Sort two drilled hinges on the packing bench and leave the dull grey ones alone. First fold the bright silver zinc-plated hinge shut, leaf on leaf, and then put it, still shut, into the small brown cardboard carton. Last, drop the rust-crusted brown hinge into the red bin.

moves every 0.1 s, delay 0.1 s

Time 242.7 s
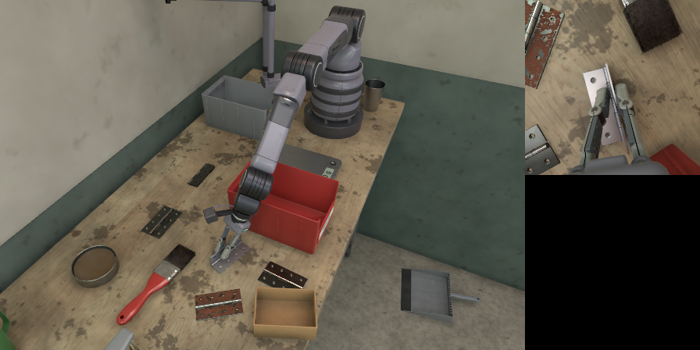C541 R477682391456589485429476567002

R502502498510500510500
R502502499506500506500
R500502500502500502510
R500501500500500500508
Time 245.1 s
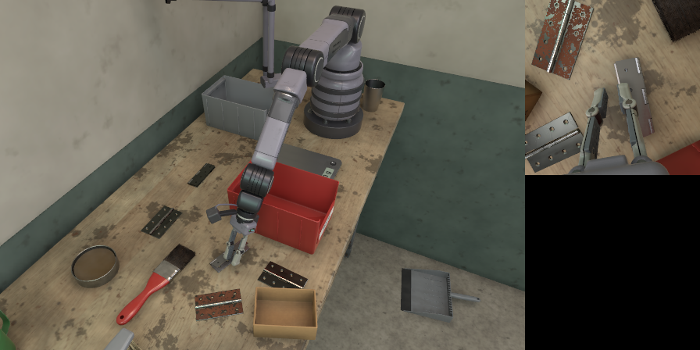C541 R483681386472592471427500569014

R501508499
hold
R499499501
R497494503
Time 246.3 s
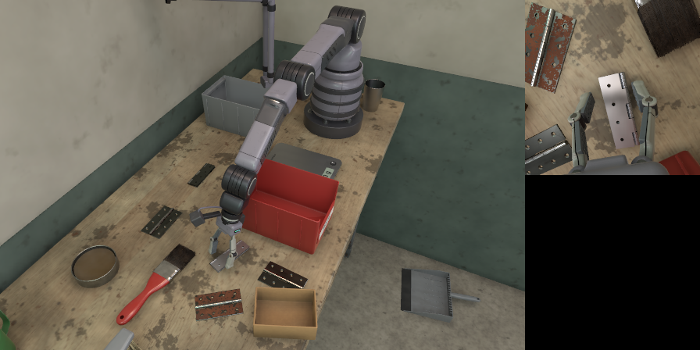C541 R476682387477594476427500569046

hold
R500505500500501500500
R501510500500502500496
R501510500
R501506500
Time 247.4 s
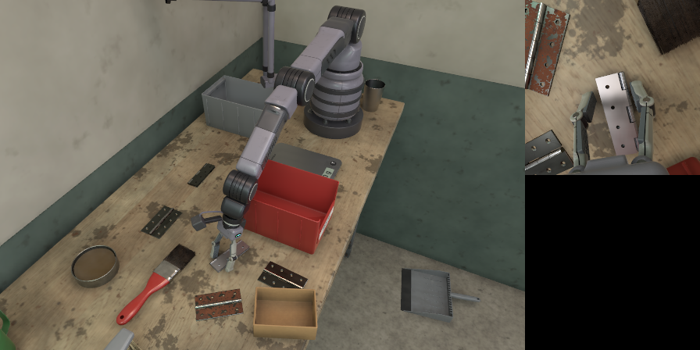C541 R477685387477594476429500570042

hold
R500501500
hold
hold
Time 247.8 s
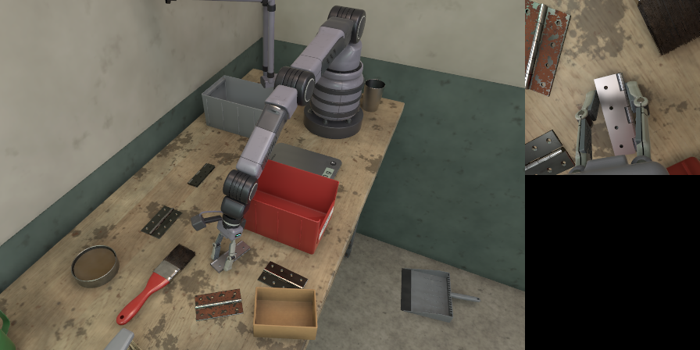C541 R477685387476594476429500570033

R500501500500500500497
R500501500500500500497
R500501500500500500497
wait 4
R500496500
R500488500
R501476499498501500500
R503468497497503501500
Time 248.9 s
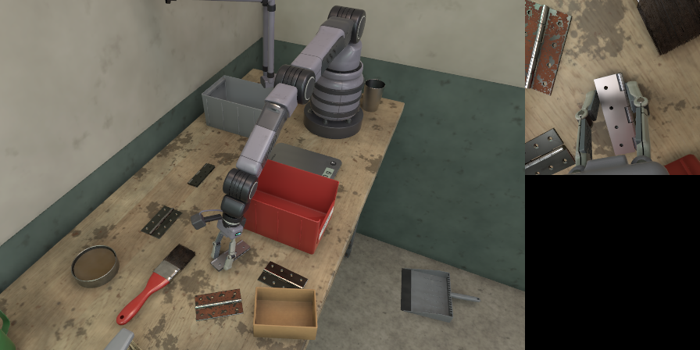C541 R477682387476594476429500570033

R507462493495504502500
R511461490494505502500
R513467488495504501500
R514477488497503501500
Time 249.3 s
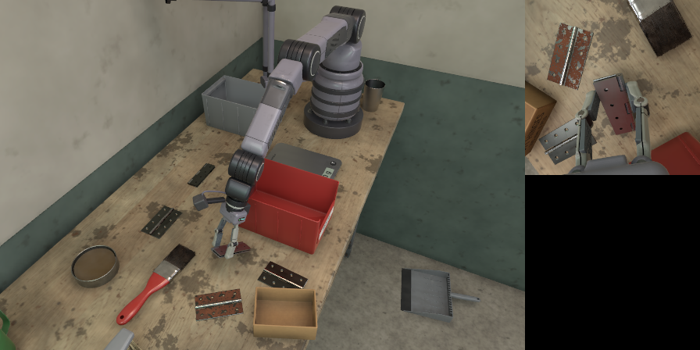C541 R481665383472591470433504574031

R509489492
hold
R500500500499500500500
hold
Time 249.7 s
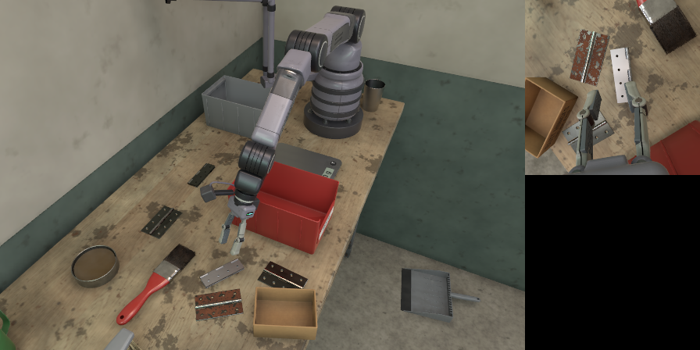C541 R483662381471591469434505575030

hold
R500501500
hold
R499501500500501501507
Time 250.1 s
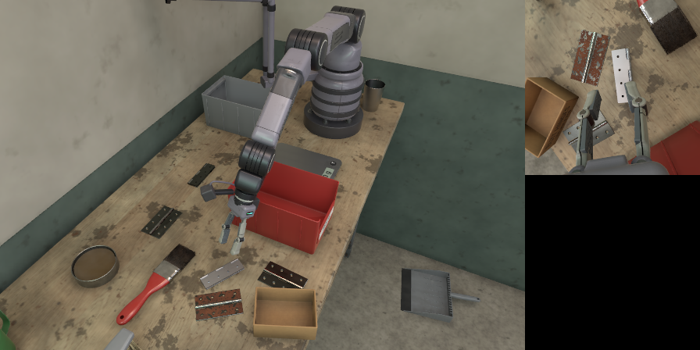C541 R483662381471590468435506575030

R495509502499504506500
R492518502498507511516
R492527498495508513500
R495531495493506513500
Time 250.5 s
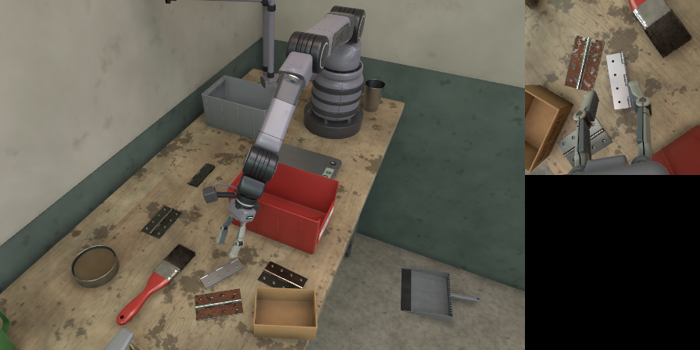C541 R481667382460586469440500580044

R497530495494503509500
R498528496
R497524497498501501500
R497522498499501500497
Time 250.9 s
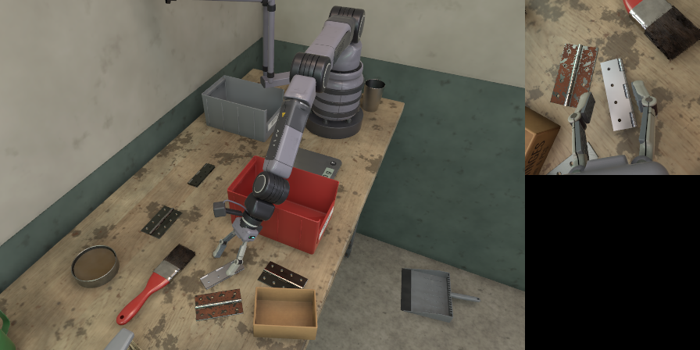C541 R479680380450579465443500582046

R498515499500500500500
R500508500
hold
R500501500
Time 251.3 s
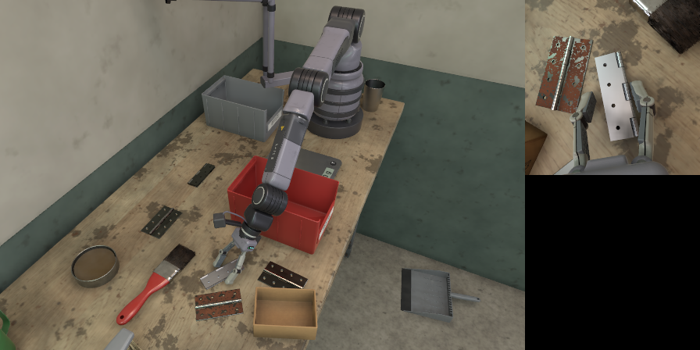C541 R479685380449579465443500582043

R500501500500500500487
hold
hold
hold
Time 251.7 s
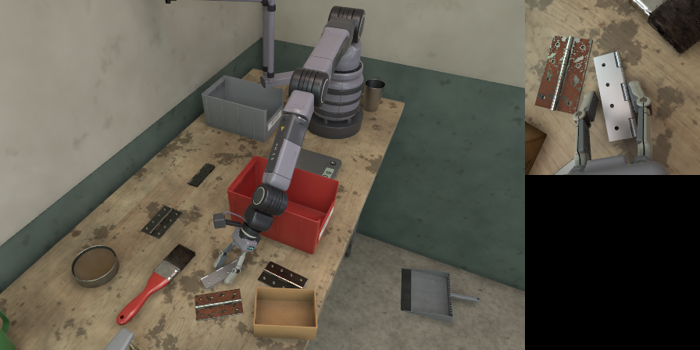C541 R478685380449579465443500582033

hold
hold
R500492500500500500496
R500481499499501499500
R502468496497503498500
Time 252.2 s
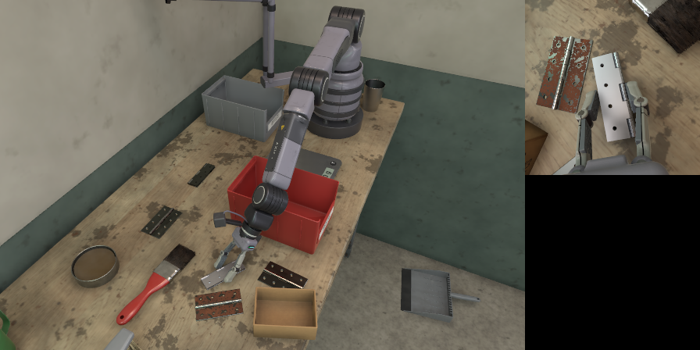C541 R479682379449579465444501583033

R506463493494506495500
R511463489490509492500
R513468487488511489500
R516474485486513487500
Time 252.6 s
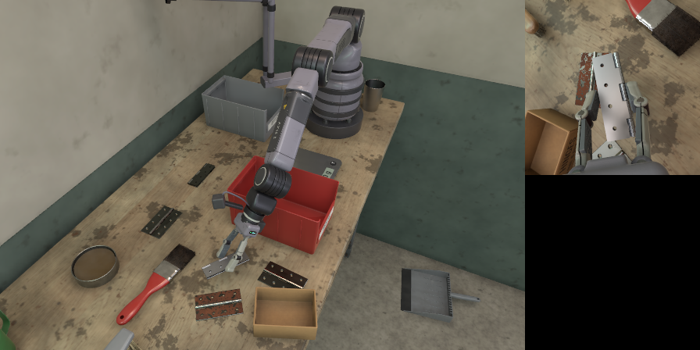C541 R483667375454580461455517588033

R519478483485515485500
R522482482485516483500
R523484481484517481500
R523487480484517480500
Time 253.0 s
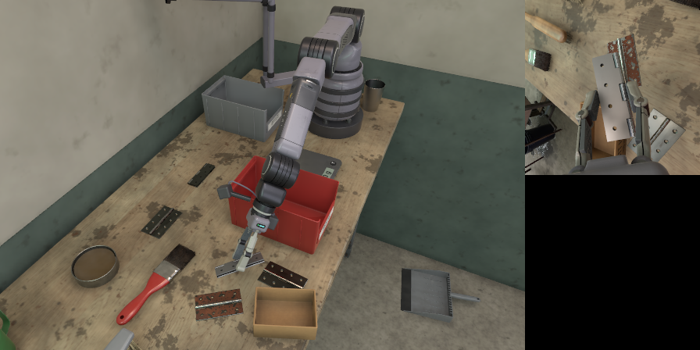C541 R491659368463580453484544588033

R524490480485517480500
R524494482486516480500
R524498483487515480500
R522502485489514481500
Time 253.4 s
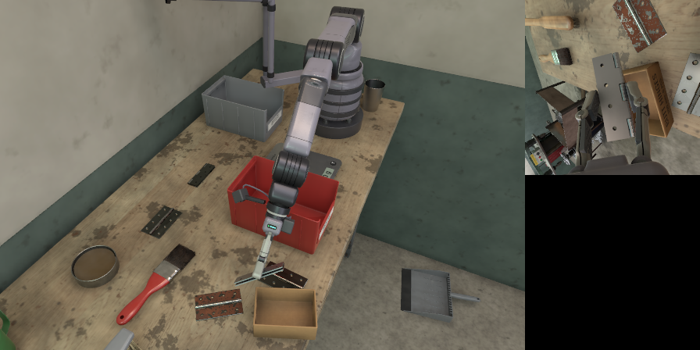C541 R502656360475579444520561577033

R521505486491512482500
R518508489493511484500
R515508491494509487500
R509506495497505492500
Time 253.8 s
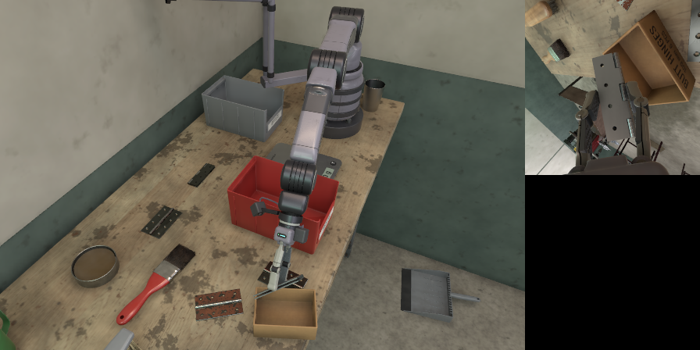C541 R510659356484578439546560565033

hold
R500500500500500500500
hold
hold
R500511500499497501500
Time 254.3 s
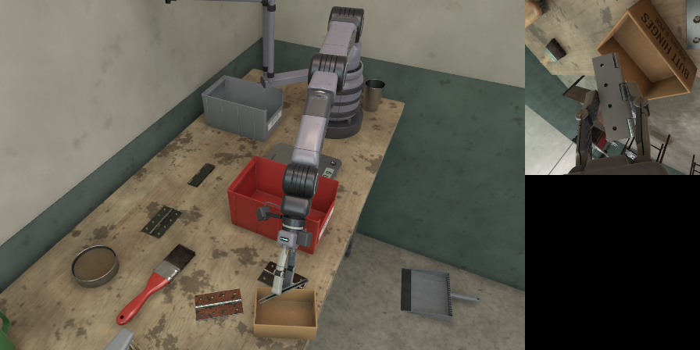C541 R511660355485578439549560564033

R501521499499494501500
R500527500499493501500
R498524500499495501500
R497521500
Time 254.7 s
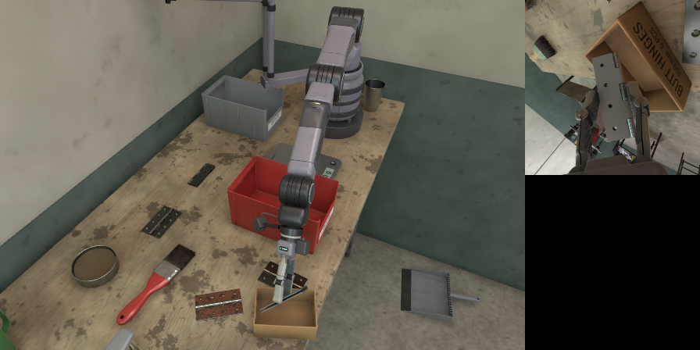C541 R511670355489577437542561567033

R498516500
R499511500
R499506500500500500510
R500503500500500500505
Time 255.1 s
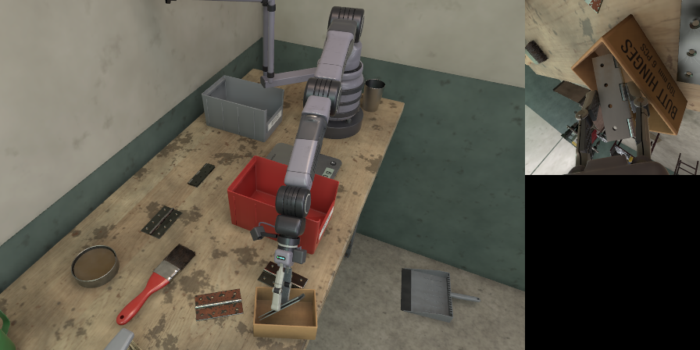C541 R510675355489576436542562567034

hold
hold
R500500500
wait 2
R501489504502495504494
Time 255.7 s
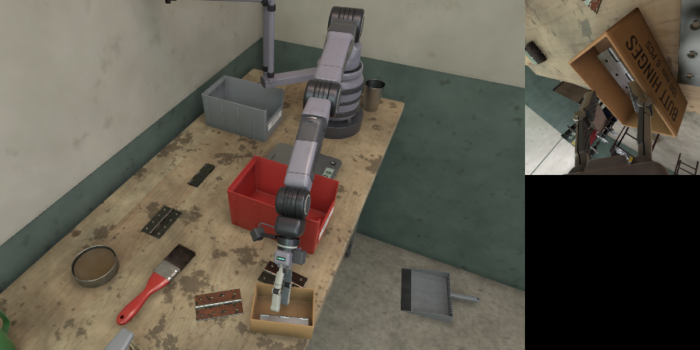C541 R510675355489576436542561567038

R502479508504488508478
R504478510506481513500
R505488510509475517465
R507495511510472519500
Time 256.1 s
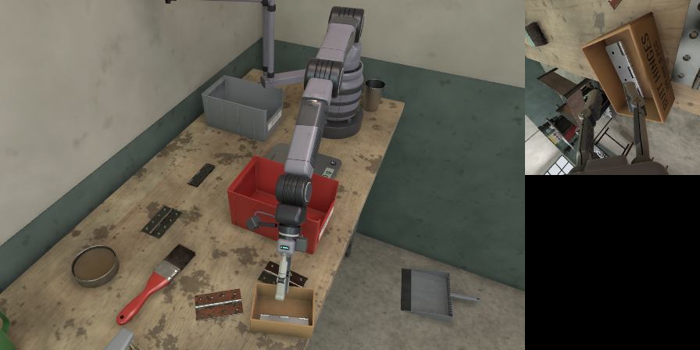C541 R511668359491580440512560579019

R508499513510471520500
R508502514509471520500
R509503514509471520500
R510506515510471519500
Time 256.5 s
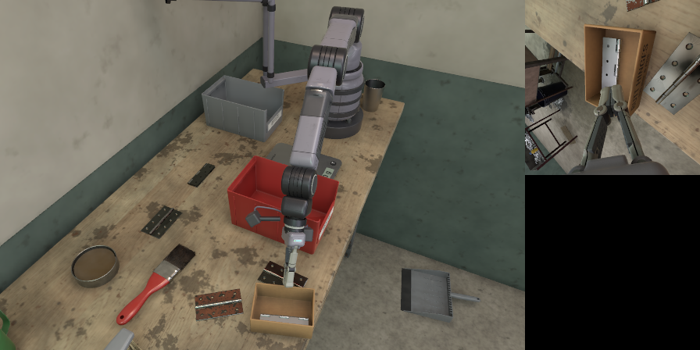C541 R515668364491585447462546580000

R511509515510471519500
R510513513510471519500
R508516510509471520500
R504519505509472520500
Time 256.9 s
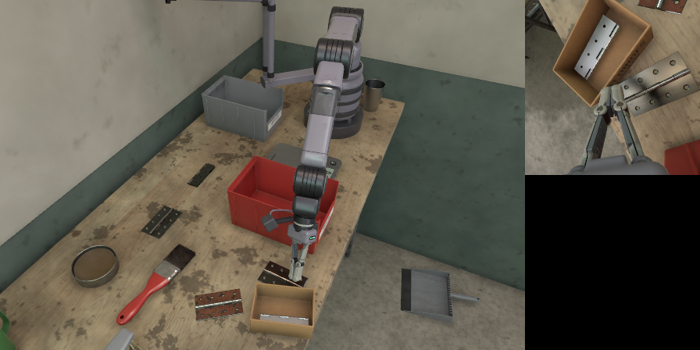C541 R519673370487588455422519560000

R501518501509473518500
R497511494505483512500
R494504489499494505500
R493501487496500502500
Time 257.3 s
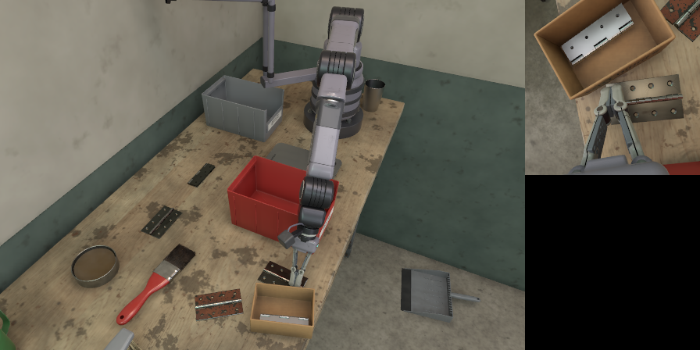C541 R518678368482588456407500538000

R493500488496501502500
R495500490496500502500
R496500493496500501500
R498500496
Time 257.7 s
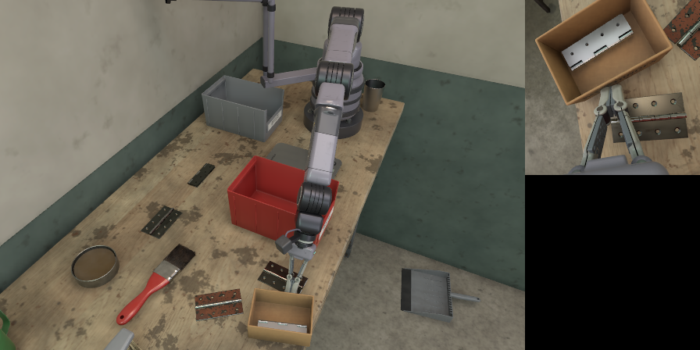C541 R516678364480585452408500538000

hold
hold
hold
R503496504499501501500
R502491509498502501500
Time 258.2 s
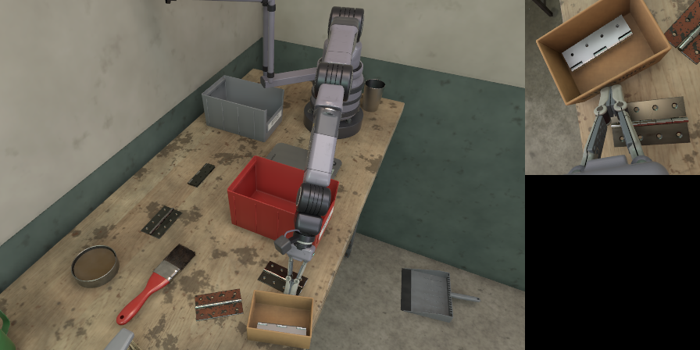C541 R515678364480585451408500539000

R487484510497505502500
R467482510496509502500
R453486509495511503500
R448492508495511503500
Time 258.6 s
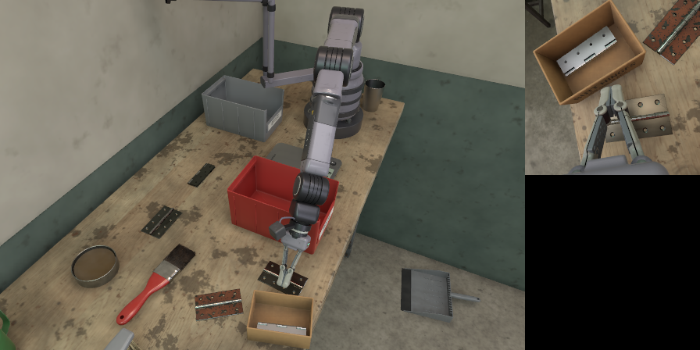C541 R507672368473581449412500547000

R449501505495510503500
R455506501496509502500
R472505500497506501500
R489502500
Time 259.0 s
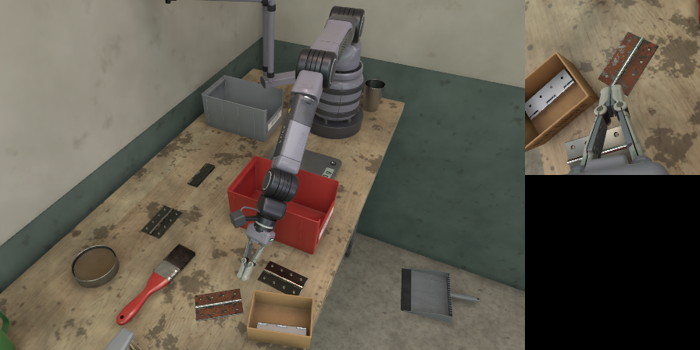C541 R487672369463577449419500559000

hold
R500500500
R500502500
R497512498
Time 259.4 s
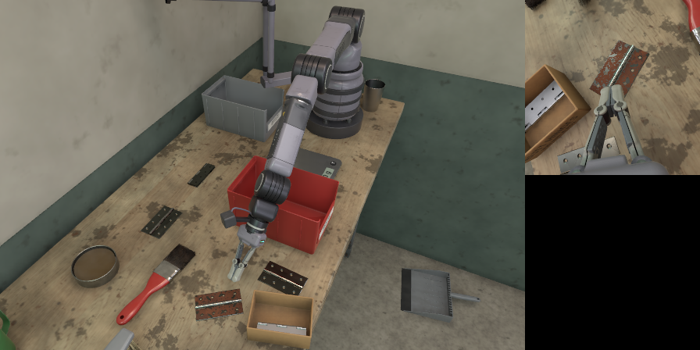C541 R486672369462577448420501560000

R495524496
R495527496
R497522497500500501500
R498514498
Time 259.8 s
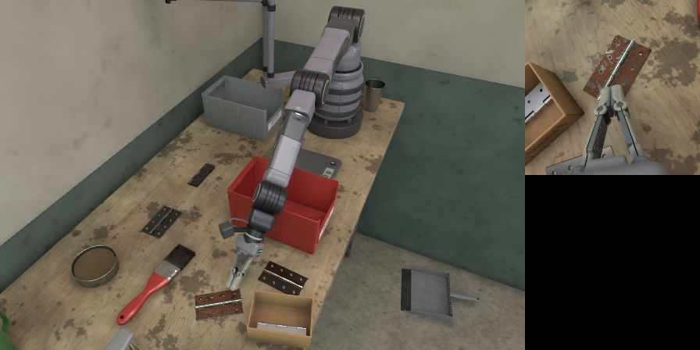C541 R484681368462577448420501559000

R500508500501500500500
R500504506502500498500
R500501512504500497500
R500500519506500495500
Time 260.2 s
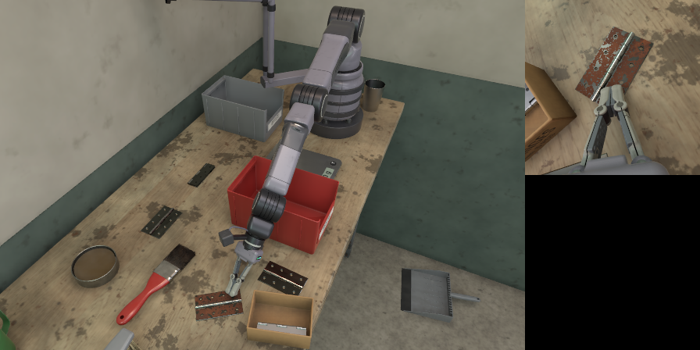C541 R484685369463578450420500559000

R500500524508500494500
R500500526509500493500
R501499525509500493500
R501499525509500494500
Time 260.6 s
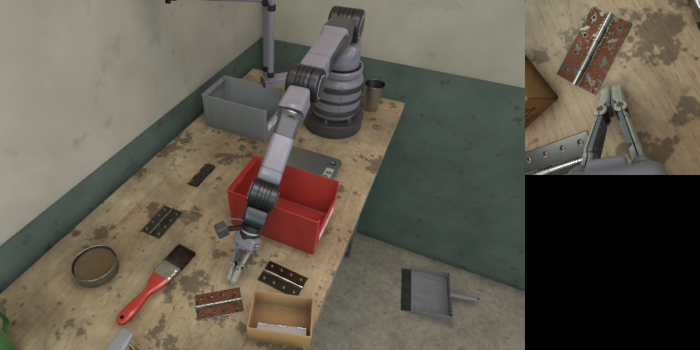C541 R484684380471587460420500559000

R500500524508500494500
R500500521507500494500
R500499517506500496500
R500493510503502499500
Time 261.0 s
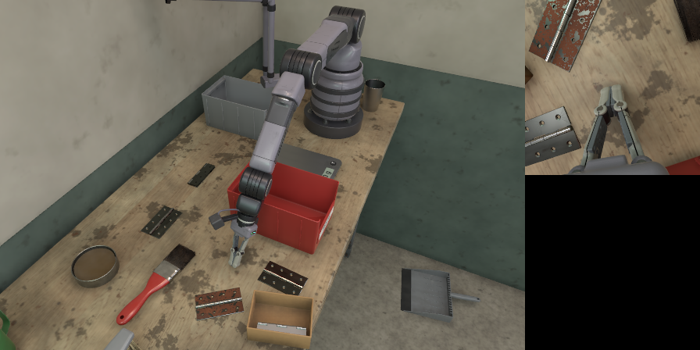C541 R484684388478592469420501559000

R500487502500505501514
R498484495496513505500
R496485491494520509524
R495487488492524510500
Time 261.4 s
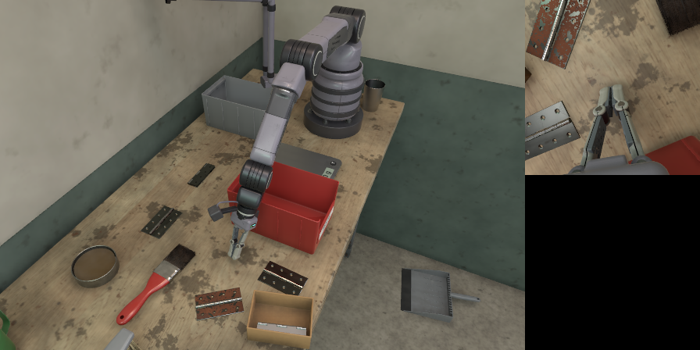C541 R484679389470591471428498569007

R494491487491524511500
R494494488491525511500
R495496490492523510500
R497498495495515507500
